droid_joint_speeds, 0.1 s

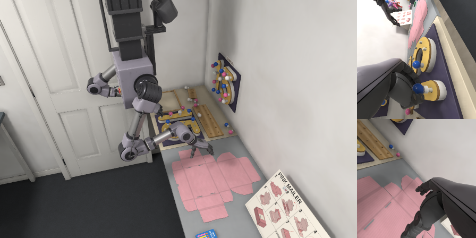R joints -33 8 138 0 -68 0, 295 -304 964, 1 -11 -99, 100 8 0, 96, tips 15 -12 123, 26 105 124, 5 106 125, -16 106 122, -40 102 103. L joints -59 12 131 45 -24 -96, 192 250 887, 57 22 -79, -45 89 -8, 23, tips 15 -26 124, 22 -63 125, 5 -64 125, -12 -43 55, -28 -41 50. Torso joints 583. Base. Camera -141 -1255 2082, 23 74 -63, 95 -32 -2

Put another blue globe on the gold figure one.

[0.00, 0.00, 0.00, 0.00, 0.00, 0.00, 0.00, 0.000, 0.000, 0.000, 0.000, 0.000, 0.000, 0.000, 0.000, 0.000, 0.000, 0.000, 0.000, 0.000, 0.000, 0.000, 0.02, 0.03, -0.05, 0.05, 0.04, -0.03, 0.92, 0.000, 0.000, 0.000, 0.000, 0.000, 0.000, 0.000, 0.000, 0.000, 0.000, 0.000, 0.000, 0.000, 0.000, 0.000, 0.000, 0.000, 0.000, 0.00]
